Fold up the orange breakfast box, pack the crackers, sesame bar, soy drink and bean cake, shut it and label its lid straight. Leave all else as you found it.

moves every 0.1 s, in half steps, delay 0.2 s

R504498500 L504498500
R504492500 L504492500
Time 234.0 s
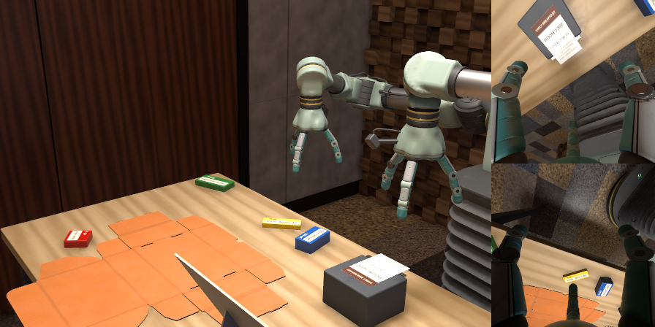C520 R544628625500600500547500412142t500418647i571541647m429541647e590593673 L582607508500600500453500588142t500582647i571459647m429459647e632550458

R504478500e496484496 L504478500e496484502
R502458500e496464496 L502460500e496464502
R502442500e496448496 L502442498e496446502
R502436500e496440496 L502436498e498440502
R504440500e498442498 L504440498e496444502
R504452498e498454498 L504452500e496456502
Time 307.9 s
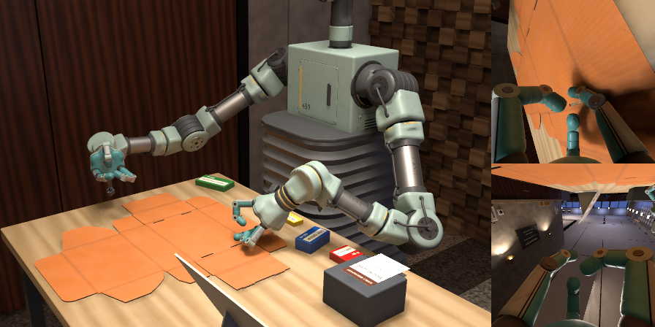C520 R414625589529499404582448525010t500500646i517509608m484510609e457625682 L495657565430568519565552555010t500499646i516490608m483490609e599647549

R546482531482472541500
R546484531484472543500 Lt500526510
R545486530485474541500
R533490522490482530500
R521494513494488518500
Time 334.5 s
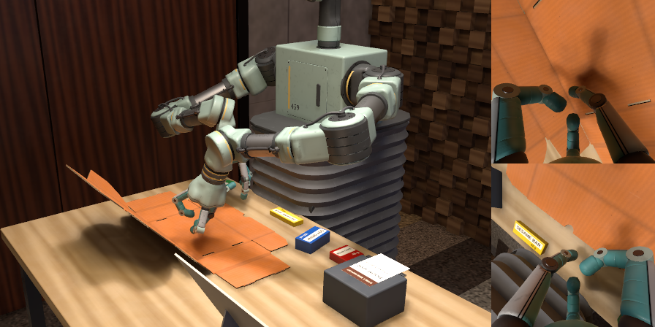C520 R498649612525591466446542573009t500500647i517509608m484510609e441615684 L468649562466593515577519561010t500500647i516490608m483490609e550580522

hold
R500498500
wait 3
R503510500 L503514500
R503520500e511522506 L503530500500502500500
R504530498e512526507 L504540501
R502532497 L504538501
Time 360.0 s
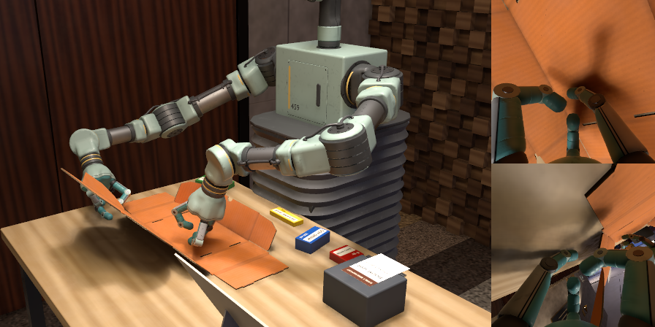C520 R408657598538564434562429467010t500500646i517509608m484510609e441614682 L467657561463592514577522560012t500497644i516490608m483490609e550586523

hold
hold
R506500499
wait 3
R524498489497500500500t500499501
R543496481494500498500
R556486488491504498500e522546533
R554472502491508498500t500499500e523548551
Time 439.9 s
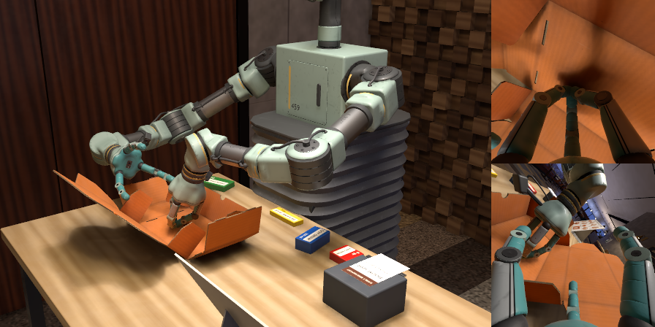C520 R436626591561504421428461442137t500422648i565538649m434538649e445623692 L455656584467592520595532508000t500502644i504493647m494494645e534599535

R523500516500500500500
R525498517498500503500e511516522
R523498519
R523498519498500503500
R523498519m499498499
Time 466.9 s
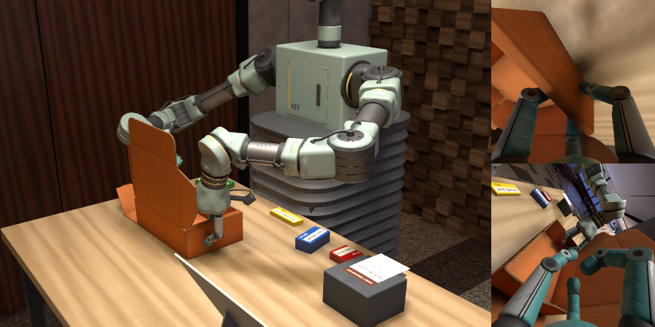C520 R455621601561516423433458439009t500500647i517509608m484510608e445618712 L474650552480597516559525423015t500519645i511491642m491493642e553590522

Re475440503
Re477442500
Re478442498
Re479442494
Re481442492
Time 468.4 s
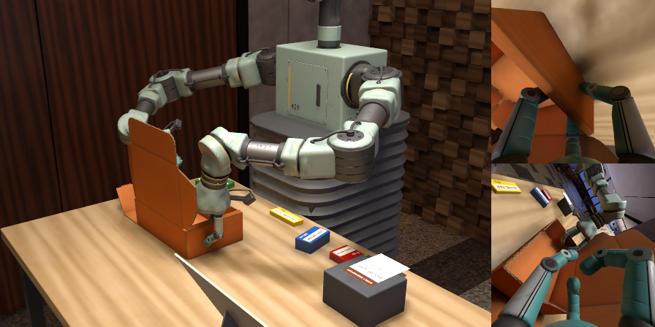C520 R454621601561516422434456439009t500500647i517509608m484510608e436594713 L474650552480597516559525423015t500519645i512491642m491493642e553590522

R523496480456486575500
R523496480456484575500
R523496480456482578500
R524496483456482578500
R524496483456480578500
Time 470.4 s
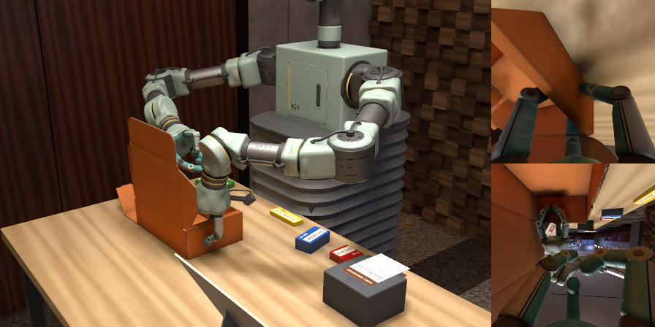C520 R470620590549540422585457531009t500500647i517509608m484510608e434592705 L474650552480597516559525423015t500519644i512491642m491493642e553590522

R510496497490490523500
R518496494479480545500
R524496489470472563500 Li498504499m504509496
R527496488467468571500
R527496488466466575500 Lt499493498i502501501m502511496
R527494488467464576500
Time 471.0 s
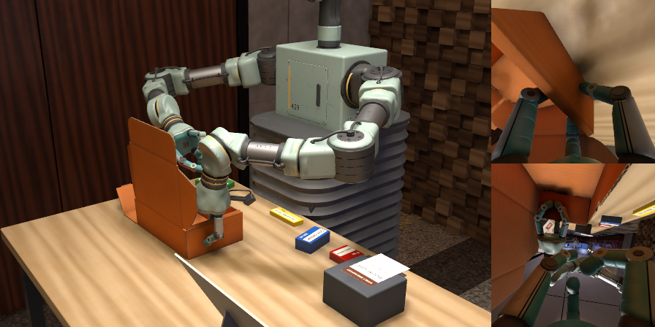C520 R472620589548542423588470538009t500500647i517509608m484510608e433591704 L474650552480597516559525423015t500519644i512490642m491493642e553590522

R527496488467462576500
R527496488469462575500 Lt499494498i501500500
R527498488469462575500e495470468
R527496488471460574500e495464465
R527496488471460574500e496462463 Lt499494498i499500499
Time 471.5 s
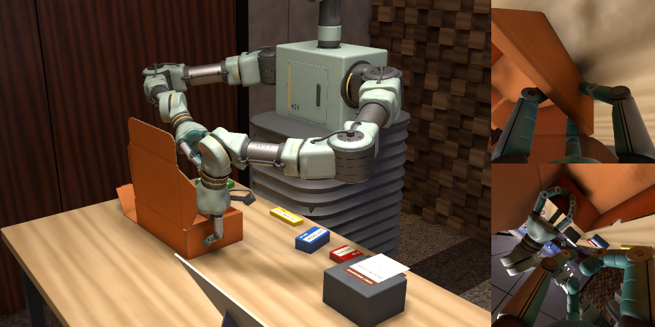C520 R477620586543548424574529560009t500500647i517509608m484510608e432586699 L474650552480597516559525423015t500519644i512491643m491493642e553590522

R527498488471458574500e497462462
R527498488471458574500
R524498489474456574500
R524498489474456574500
R523500487477456574500
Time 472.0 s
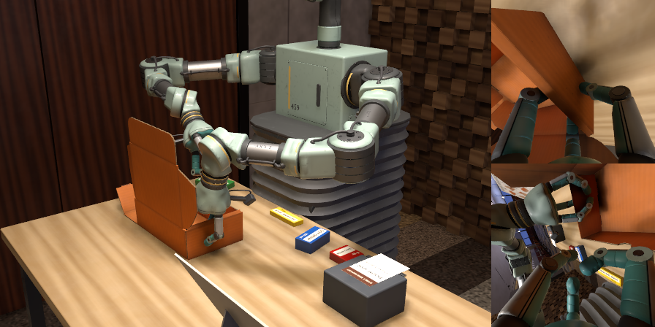C520 R482620584538553425531570565009t500500647i517509608m484510608e431579692 L474650552480597516559525423015t500519644i512491642m491493642e553590522

R523500487477454574500e506454451
R521500486478454572500e507444449
R521502486480452573500e507442452 Lt499494498i499499500
R520502488481454569500e510446452
R515502491487466551500e509462463 Lt499493498i498504499m504509496
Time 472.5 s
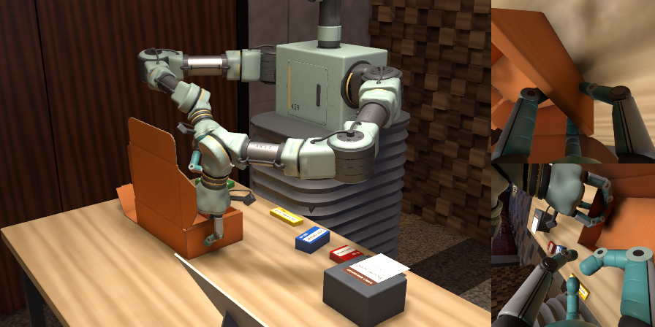C520 R486621581533559426474581553009t500500647i517509608m484510608e432571684 L474650552480597516559525423015t500519644i512491642m491493642e553590522

R508498496492480529500e505476481
hold
Lt499494498i502500501m502511497
R502498501
hold
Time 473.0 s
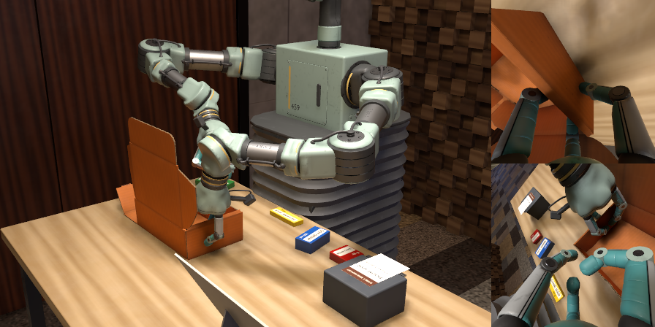C520 R488621579529563428439571537009t500500647i517509608m484510608e433564678 L474650552480597516559525423013t500519644i510491642m491493642e553590522

R503498500499498504500
R505500497495484522500
R510502490489470543500 Lt499494498i500500499
R513504487487456558500
R514504486486450566500
R512504484488446570500e532426441
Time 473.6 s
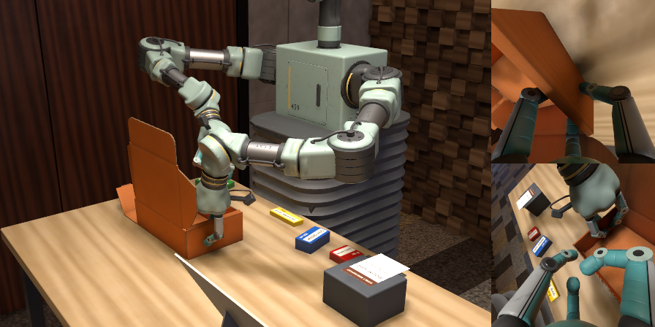C520 R488621579528564428431565531009t500500647i517509608m484510608e434562676 L474650552480597516559525423014t500519644i512491642m491493642e553590522

R512506484488446570500e536428439
R511506483488444570500e536440442 Li498504499m504509496
R509508482488444570500e532454447 Lt499493498i501501501m502510496
R508508481491442569500e533460449
R505510481492442568500e533466449
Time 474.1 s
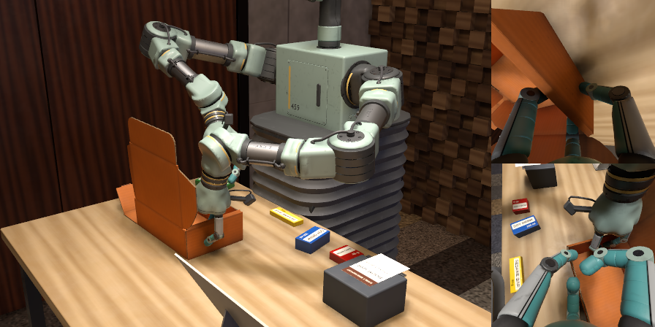C520 R490623576523568431405532500009t500500647i517509608m484510608e439550665 L474650552480597516559525423015t500519644i512491642m491493642e553590522

R503510480495440567500e534468451 Lt499494498
R502512478496440566500e536470449
R500512477496438566500e541466448 Lt499494498i500500499
R499514476497438564500e541470448
R496514476499436563500e546466449
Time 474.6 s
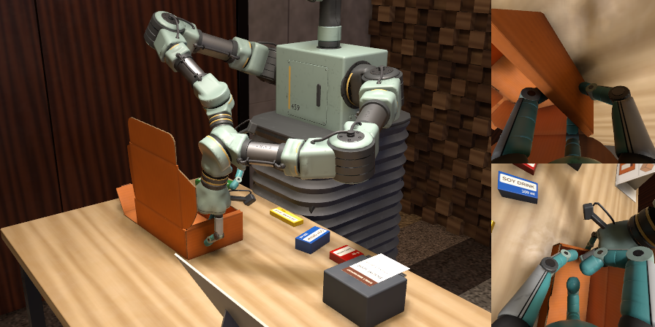C520 R491625571516574435411483458009t500500647i517509608m484510608e446543656 L474650552480597516559525423014t500518644i512491642m491493642e553590522

R494514475501436562500e552462447
R493514474503434561500e560458443
R492516475502436558500e569456442
R492512481502452542500e556466455 Lt499494498i499500500
R495506491
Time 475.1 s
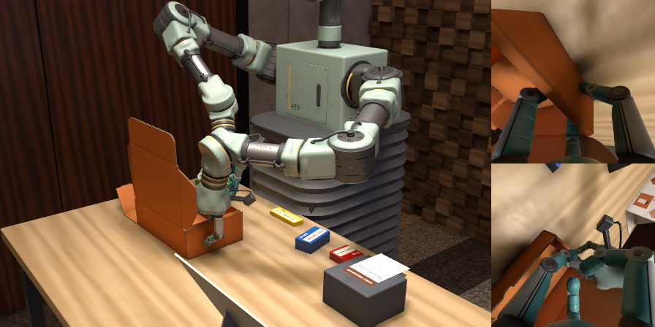C520 R491629566510580440451452427009t500500647i517509608m484510608e455536646 L475650552480597516559525423015t500518644i512490642m491493642e553590522

hold
Lt499493498i498504499m503509497
hold
Lt499495498i501501501m502510497
hold
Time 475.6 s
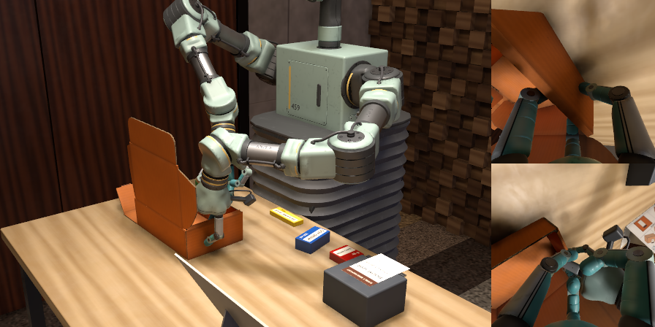C520 R489630564508582443476446419009t500500647i517509608m484510608e461532641 L475650552480597516559525423014t500518644i511491642m491493642e553590522

hold
Lt499493498
R501498506
Lt499494498i500500499
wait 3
R500512503
R500526503e481536495 Lt499494498i499500500m503511496
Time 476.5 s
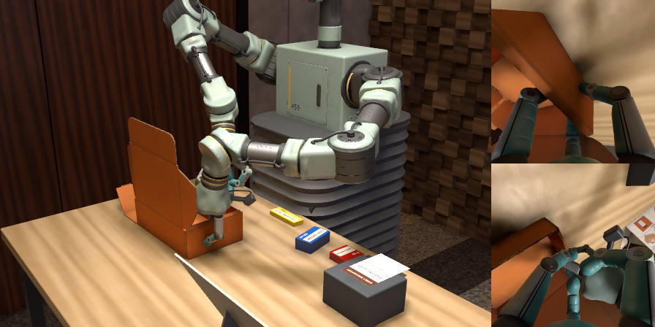C520 R489630564508582443476446419009t500500647i517509608m484510608e461532641 L475650552480597516559525423014t500518644i512491642m491493642e553590522

R500534503e474550494
R500534503e474552494 Lt499494498i498504499m504509496
R500530503e474548497
R500526503e477544500 Lt499495498i501501500m502510496
R500522503e479540501
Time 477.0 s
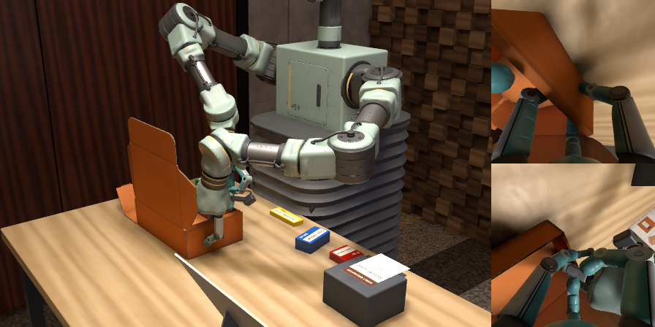C520 R490635564508582443476446419009t500500647i517509608m484510608e458537640 L475650552480597516559525423013t500518644i511491642m491493642e553590522

R500520503e482538501
R499522502t500496502e486534499
R497524500t500494503e487534497 Lt499493498
R498526499e488536496
R498528499t500491505e488536496 Li498503499m504508497
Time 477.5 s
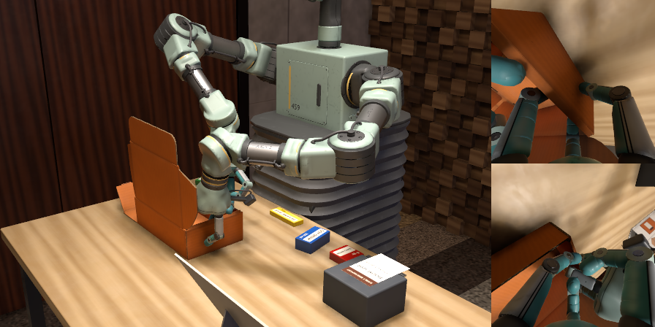C520 R490639564508582443476446419014t500507642i517509608m484510608e454544641 L475650552480597516559525423014t500519644i512491642m491494642e553590522

R498530499e488540496
R497530500t500487509e487542497 Lt499494498i501501500m502508497
R497530500t500485511
Rt500481513 Lt499493497i499501499m503506497
R496524499t500478515 Lm503500498
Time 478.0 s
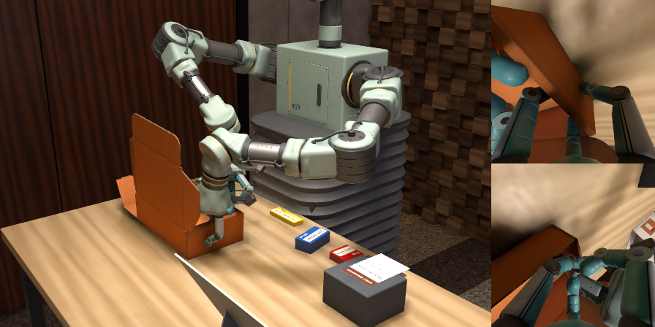C520 R490641564508581442477445420019t500514636i517509608m484510608e452550641 L475650552480597516559525423012t500519644i511493641m491495642e553590522

Rt500476516 Lt500494498m503500499
Rt500473517
Rt500470518
Rt500468519
Rt500467519
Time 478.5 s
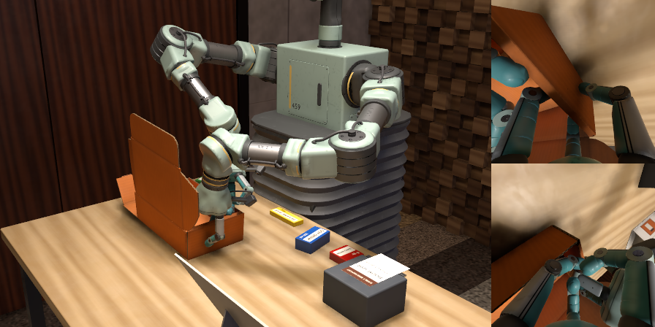C520 R490642564508581442477445420020t500515635i517509608m484510608e450552642 L475650552480597516559525423011t500518644i510494641m492495641e553590522

Rt500465519
Rt500462519
R496522502t500459519
R499510502t500457519
R500496500t500456519
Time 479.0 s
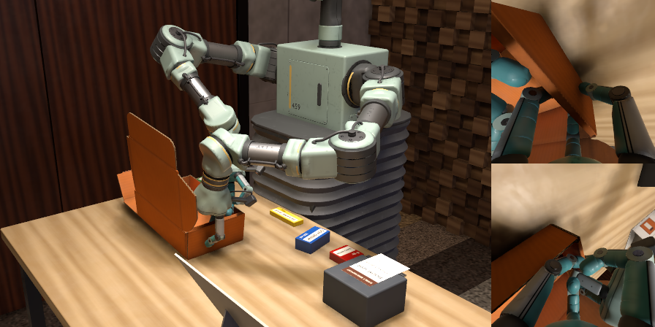C520 R490642564508580441477444420018t500513638i517509608m484510608e450552642 L475650552481597516559525423011t500518644i510494641m492495641e553590522

R504484498t500457517
R508462493t500477504 Lt500493498i498502500m503504499
R508444499t500489501 Lt500498500i501500502m498502501
R505434504t500505499 Lt500506502i508496504m489497504
R494432513t500523495 Lt500511503i513494505m484494505
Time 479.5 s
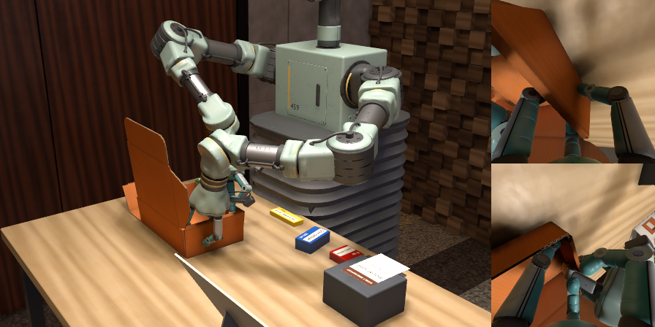C520 R489641563508582443476446419031t500468657i517509608m483510608e452548641 L474651552481597517559525423009t500516643i510493641m494493641e553590522

R483436528t500526494 Lt500512503i512494504m483494504
R467450551t500521494 Lt500509502m486495503
R454464574t500515494e477460574 Lt500503501m490498502
R443474590t500511495 Lm493499501
R438480597500498500500 Lt500498499
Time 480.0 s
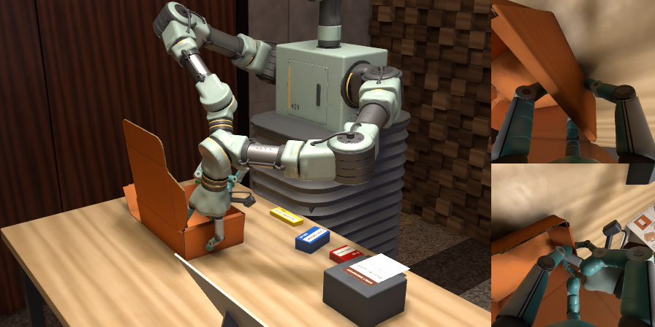C520 R487628567507582443476446419015t500491651i517509608m483510608e454537647 L474651552480597517559525423040t500529647i523487646m476485647e553590522

R436484600e460488608 Lt500498499m498501500
R436484600e457502619 Lm500502500
R436484600e456512626 Lt500496499i497502499m504502498
R440484595e463516624 Lt500493498i493505497m510505497
R457488570e476514591 Lt500489497i488507495m514508495
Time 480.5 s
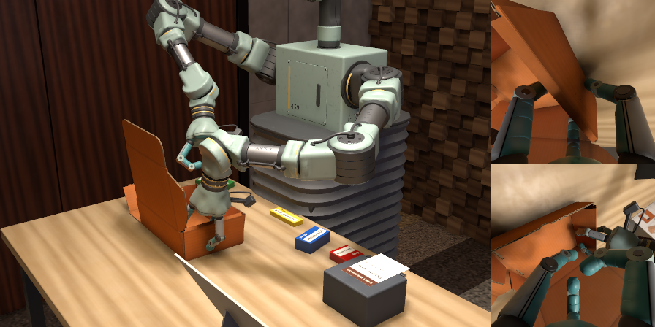C520 R474624586508582443477446419009t500500647i517509608m483510608e446533667 L475651552480597517559526423042t500528647i523486646m472484647e553590522

Li490506496m511507496
R493498518 Lt500493498i495503499m504504499
Lt500496499i500501501m499501501
Lt500498500i503501502m497500502
Lt500499500i504500502m496500502
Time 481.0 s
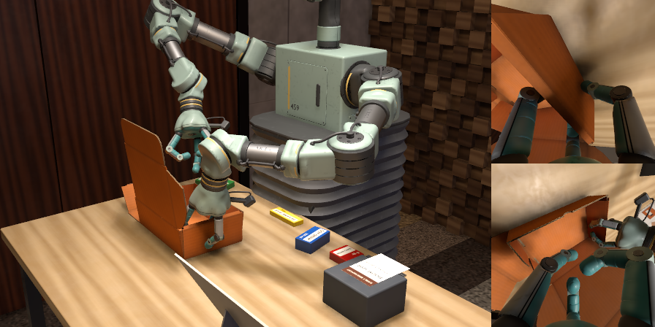C520 R467623596508582443477446419009t500500647i517509608m483510608e441535684 L474651553480597517559525423025t500522645i515490644m482489644e553591522

Lt500499500i504500501m496500501
Lt500499500i504500501
Lt500499499m497500500
Lt500499499
Lt500500499i501500500
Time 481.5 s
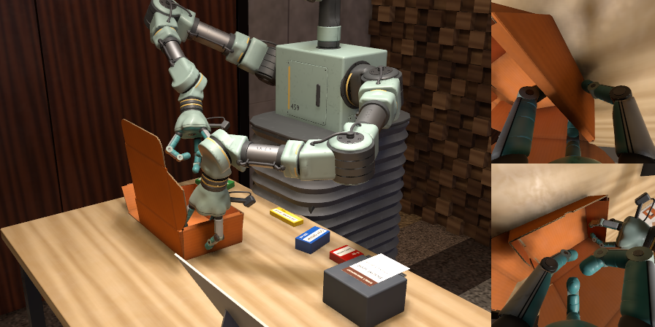C520 R467623596508582443477446419009t500500647i517509608m483510608e441535684 L474651553480597517559525423031t500524647i519489646m478487646e553590522

R503498500 L504496501m499500500
hold
Lt500499500
Li501500500
hold
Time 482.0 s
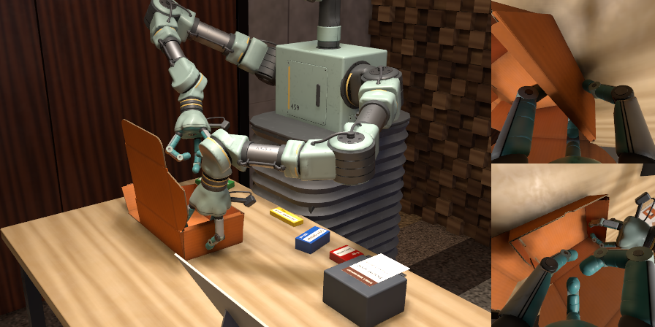C520 R467623596508582443477446419009t500500647i517509608m483510608e441535684 L475651552480597517559525423034t500525646i520489646m477486646e554590522

hold
L499498502498506499500t500496499i497503499m502503499
L497498500497512498500t500493498i493505497m506505498
L498500499495512496500t500487495i486509493m513509494
L500500497492508494500t500482492i480513488m520512490
L501502498489502494500t500483492
L503502500489500494500t500485493i487510492m511508494
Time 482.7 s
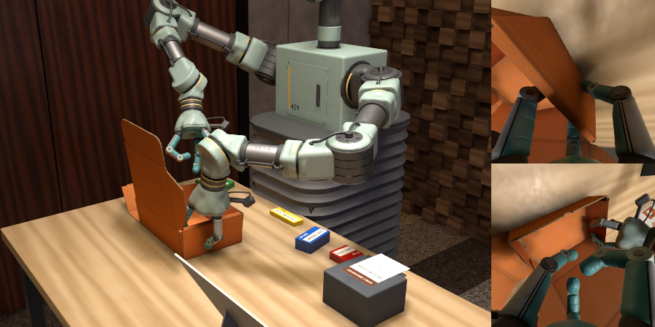C520 R468623596508582443477446419009t500500647i517509608m483510608e441535684 L474651552482597517555524420024t500521645i515491644m482490645e552590522

L506504499488500493500t500485493i491509495m506507497
L504504498486500492500i492510495
L504506498485500490500t500485493i492511494m505508497
L502506497485500490500t500484492i491512493m506509496
L504506498487500490500
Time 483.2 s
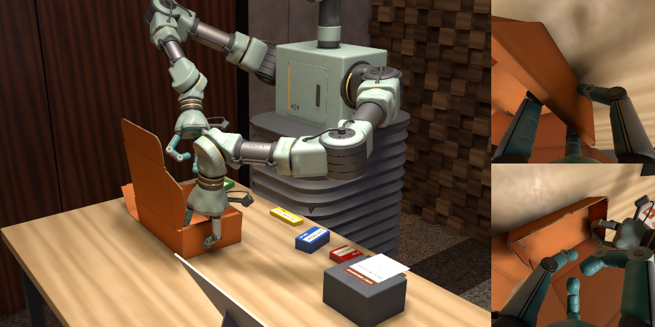C520 R468623596508582443477446419009t500500647i517509608m483510608e441535684 L475652552487599510555515418006t500515644i506494641m492494641e549589524

L504508498487500490500
L504510498491500493500t500483491i492513493m505509496
hold
hold
Li493514494m503509497
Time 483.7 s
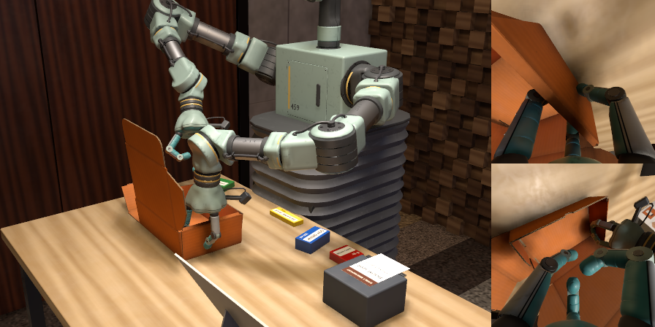C520 R467623596508582443477446419009t500500647i517509608m483510608e441535684 L475653551493600501556505417005t500514644i506495641m493494641e545586526

hold
hold
Lt501482490i494514493m502509497
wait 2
R525506466500502500500e491530463 Lt501483490i495515493m501509498
R546514432500504500500e493544423
R564522403500506500500
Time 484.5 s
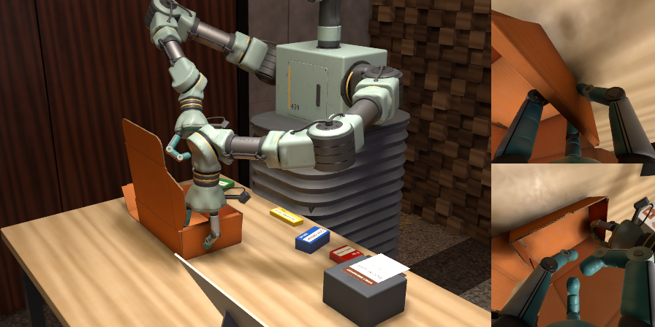C520 R468623596508582443477446419009t500500647i517509608m483510608e441535684 L475653551494600500556503417005t500514644i505495642m492494641e544586526

R570524390500508500500
R574524388 Li496516493m500509498
R575524386500506500500
R574524388499506502500 Lt501482490m499509499
R572522394497506500500
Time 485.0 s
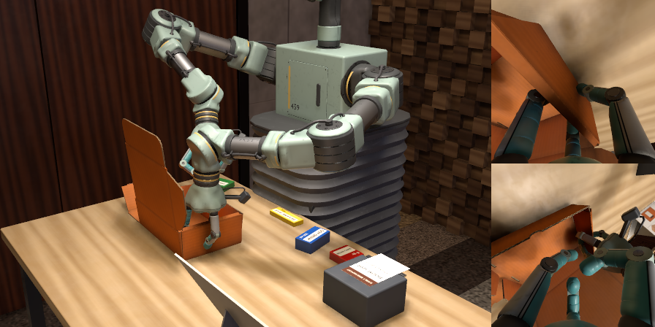C520 R479627578506582443474447420009t500500647i517509608m483510608e442543664 L475653551494600500556503417005t500514644i506495642m492494642e544586526

R554516423498506499500
R531508455
Lt501482489i496516494m498510499
R507498495 L503508500
hold
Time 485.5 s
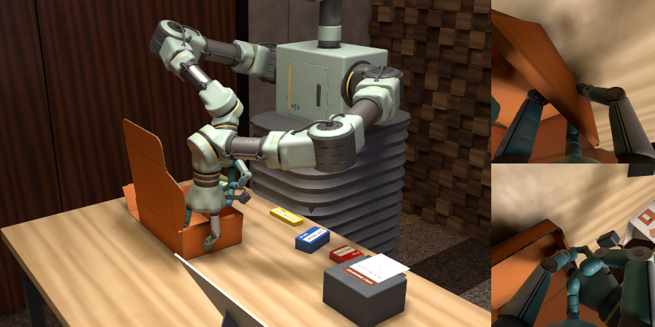C520 R489631562504582443471447421009t500500647i517509608m483509608e450548644 L475653551493600500556503417005t500514644i505495641m492494642e544586526

hold
R503514500m502501500 L502506501
R502528501 L502504501
R502538501m502501501
R503540500m502501502 L500502503
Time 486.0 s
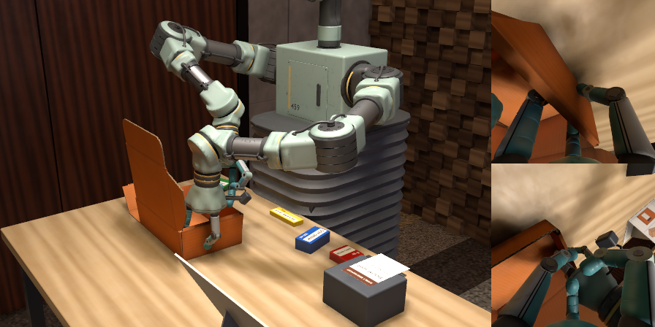C520 R490631561503582443470446421010t500500647i517509608m483509607e450549643 L475653551493600501555504417005t500514644i505495642m492494642e545586526

R501534498
R503528500
R503526500
R503524500m501502502
R501526498
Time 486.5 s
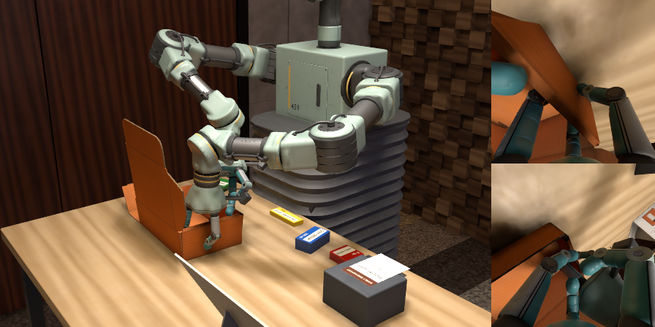C520 R490637561503582442470446421010t500502646i517509608m484508607e449554642 L475653550493600501555505417005t500514644i505495642m492494642e545586525

R501530498t500495503
R500532497t500493504m502503503
R500534497t500492505
R498534496
R498536496t500486509 Lt501481489i497515494m498510499
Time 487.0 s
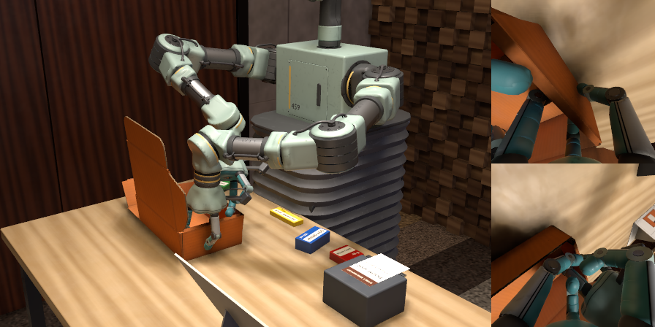C520 R490640561504581442470445422016t500511640i517509608m484508608e449557642 L475653550493600501555504417005t500515644i505495642m491495642e545586525

R498534496t500484511m500504502
R500532497t500481512
Rt500479513m499504503
Rt500476515m499504503
Rt500473516
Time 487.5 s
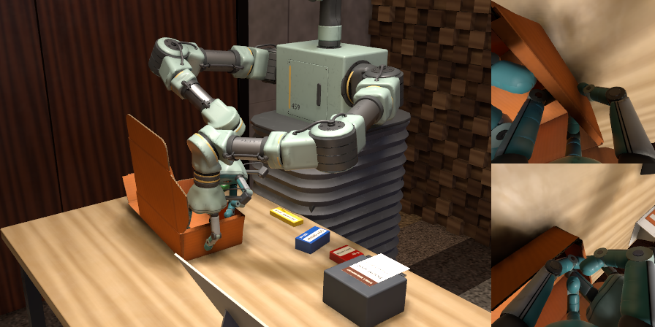C520 R490642562503581441470445422018t500515636i517509608m485509608e448560642 L475653550493600500556504417005t500516645i505496642m491496642e545586526

Rt500471517
Rt500468517m498504503
Rt500466518
Rt500464519
R501528496504496501500t500462519m498505503 L501504508
Rt500459519
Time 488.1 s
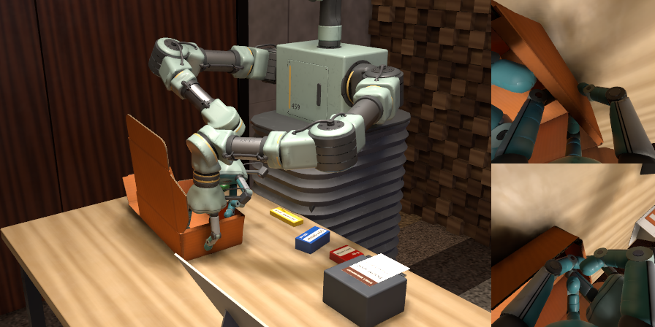C520 R490642562503581441470445422018t500515636i517509608m485509608e448560642 L475653550494600500556504417005t500516645i505496642m491496642e544586526

Rt500457519
Rt500455520 Lt501482490i500512496m496507499
Lt501486493i503508498m495504500
Rt500455519 Lt500490495i505506500m493502502
Rt500455519 Lt500492496i506504501m493501502
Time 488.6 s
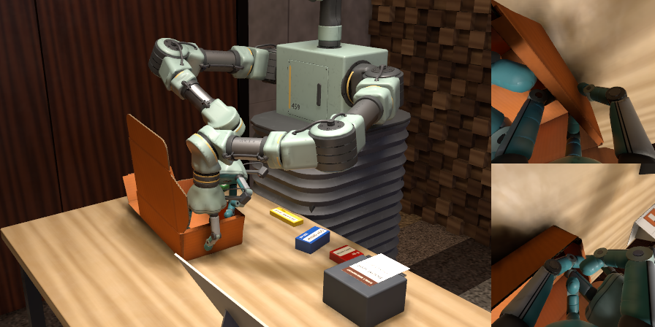C520 R490642561503580440470444423018t500513638i517509608m483509608e448560642 L475653550494600501556504417006t500516645i505496642m491496642e544586526

Lt500492497i506504501m494500502
Rt500455519m501505502 Lt500492497m496501501
Lt500491496m499502500
hold
Rt500454518
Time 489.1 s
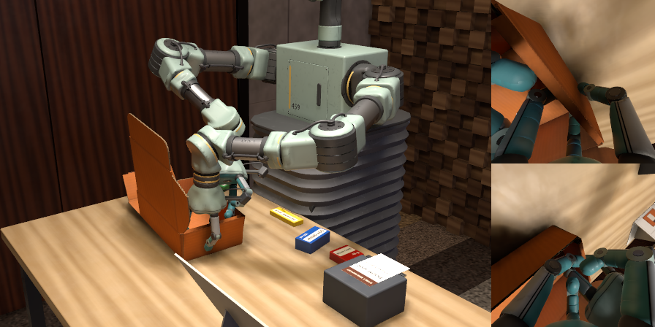C520 R490642561503580440470443423018t500512639i517509608m483509609e448560642 L475653550494600501556504417010t500516645i506496642m486494644e544586526

Rt500454518
Rm502505502 Lt500492497i506503502
Rt500455518
hold
R500530500 Lt500493497i506502501m499501500
R502522501m502505501 Lt500494497i506502501m499500500
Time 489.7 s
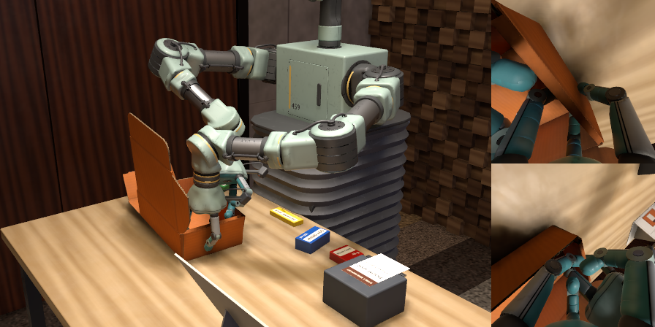C520 R490642561503580440470443423017t500512639i517509608m483509609e448560642 L475653550494600501556504417010t500516645i507495643m486495644e545586526

R500510503 Lt500495498i507501502m498500501
R502500504t500455518 Lm498500501
R506482505t500474504 Lt500493497i501503500m500502500
R507470513t500481502 Li498504498m501503499
R505458519t500491501 Lt500493497i496504498m502504499
R498454532t500503499e496458525 Lt500494498m501504499
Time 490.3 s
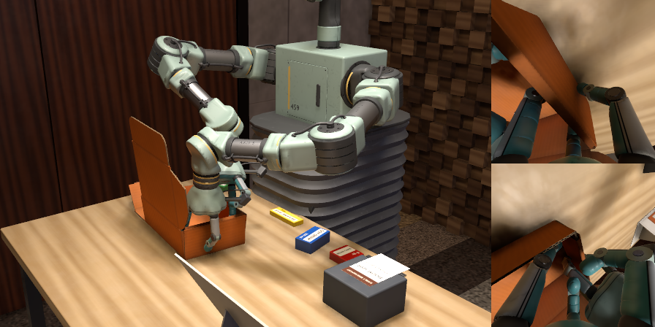C520 R489642561503582443470446421032t500467657i517509608m483510609e449558642 L475653550494600502555505417014t500515645i513494645m486492645e545586526

R489454542t500515498
R474456561t500519496m500498499 Lt500495498i498503499m500503499
R459458577t500523494m499496499 Lt500496498i499502499m499502500
R447460589t500520494 Lt500498499i500501500m498501500
R442462595t500516494 Li501500500m498500500
